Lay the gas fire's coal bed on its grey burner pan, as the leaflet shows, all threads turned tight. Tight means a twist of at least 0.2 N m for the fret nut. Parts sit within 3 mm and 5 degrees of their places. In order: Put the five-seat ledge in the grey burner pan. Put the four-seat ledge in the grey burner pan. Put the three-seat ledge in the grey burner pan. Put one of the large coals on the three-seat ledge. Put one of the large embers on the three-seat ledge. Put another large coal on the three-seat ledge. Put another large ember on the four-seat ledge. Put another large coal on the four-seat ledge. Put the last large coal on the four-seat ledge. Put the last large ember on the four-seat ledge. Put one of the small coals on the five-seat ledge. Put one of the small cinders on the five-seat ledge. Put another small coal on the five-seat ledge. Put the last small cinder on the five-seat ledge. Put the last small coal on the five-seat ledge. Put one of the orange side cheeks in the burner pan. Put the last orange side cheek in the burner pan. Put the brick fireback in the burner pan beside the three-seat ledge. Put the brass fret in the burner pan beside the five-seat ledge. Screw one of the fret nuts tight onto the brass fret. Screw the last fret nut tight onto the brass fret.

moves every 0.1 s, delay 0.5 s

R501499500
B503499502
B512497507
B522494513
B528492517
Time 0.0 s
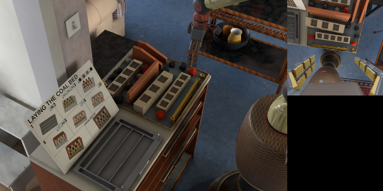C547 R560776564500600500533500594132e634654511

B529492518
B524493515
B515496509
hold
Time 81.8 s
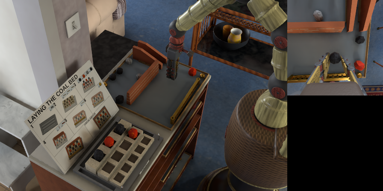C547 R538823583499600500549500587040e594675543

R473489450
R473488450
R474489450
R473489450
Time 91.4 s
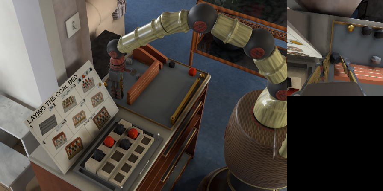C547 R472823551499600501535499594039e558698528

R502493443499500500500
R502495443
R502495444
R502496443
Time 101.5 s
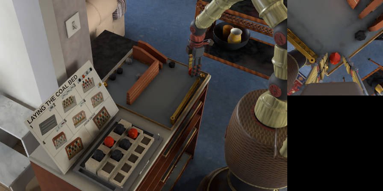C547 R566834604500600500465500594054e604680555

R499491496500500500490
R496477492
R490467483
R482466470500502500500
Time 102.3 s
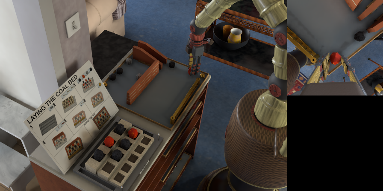C547 R565831603500600500465500594041e605678553

R468492452499503501500
R469493451499503501500
R469493451499503501500
R469493452499503500500
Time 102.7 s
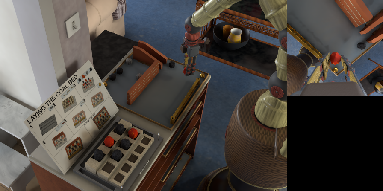C547 R556820588500600501468499595041e605670540

R468492452499503500500
R468493452499504501500
R468493452499504501500
R469493453499503501500
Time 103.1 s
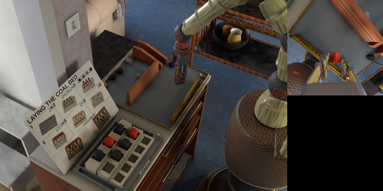C547 R543817568500600501472499596041e601668531

R468493453499503501500
R468493453499503501500
R468492453499503500500
R469493453499503500500
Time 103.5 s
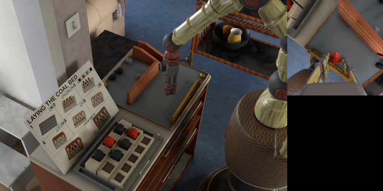C547 R530815548501600501477499597041e596668522

R468493453499503501500
R469493453499503501500
R468492453499504501500
R468493453499504501500
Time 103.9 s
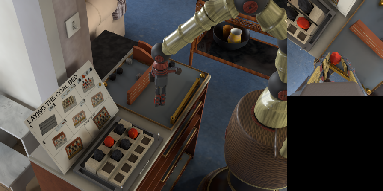C547 R517812528500600501482499598041e591669514

R468493453499503500500
R469493453499503501500
R469493454499503501500
R469492454499503501500
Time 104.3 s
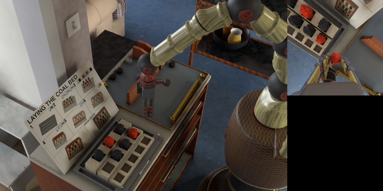C547 R504810509500600501486499599041e584672505

R469492454500503500500
R469493453500504501500
R469497453499504501500
R470501454499503501500
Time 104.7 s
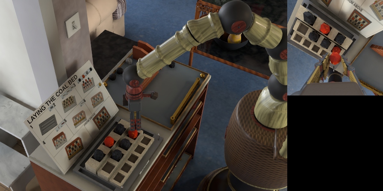C547 R491807489501600500491500600041e576676497

R473513460499502501500
R479529468499502501500
R488538481
R496537493
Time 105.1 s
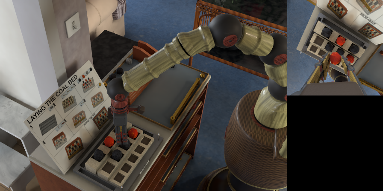C547 R478805469501600501496499600041e568683488

R501525500
R503511502
R502501501
hold
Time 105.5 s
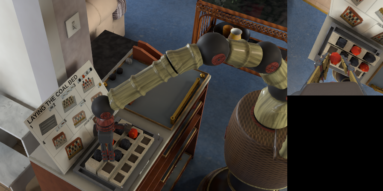C547 R467810451501600500500500600041e558695479

hold
hold
hold
R502497502
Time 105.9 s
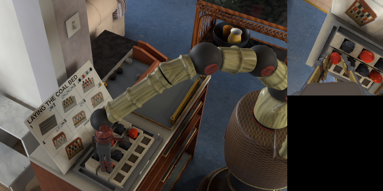C547 R466822449500600500500500600041e555701477

hold
hold
hold
R502503500
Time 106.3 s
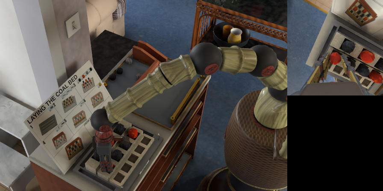C547 R466822449500600500500500600041e555702477

R502508500
R502508501
R501504501
hold
hold
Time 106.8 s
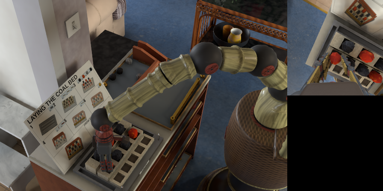C547 R466822450500600500500500600041e555701477

R502499501501500500510
hold
hold
hold
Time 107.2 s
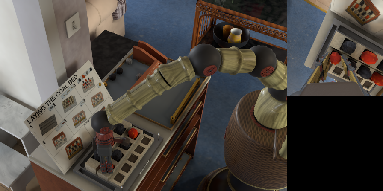C547 R466825450500600500500500600041e554703477

hold
hold
R502489501
R502475501
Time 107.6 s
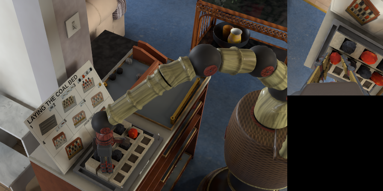C547 R466825450500600500500500600042e554703477

R505463509
R511460523
R517467537
R522479546499499500500
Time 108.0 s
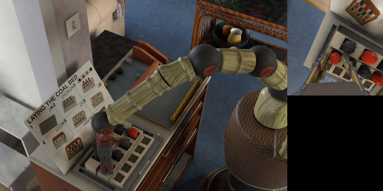C547 R466826450500600500500500600051e554703477

R525491550500498499500
R524497552500498499500
R524500551
R525501552500499500500
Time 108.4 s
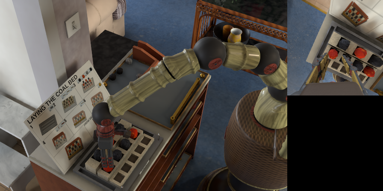C547 R468814453500600501500499600051e559695480

R525500552501498500500
R525499552
R524500551501498499500
R524500551
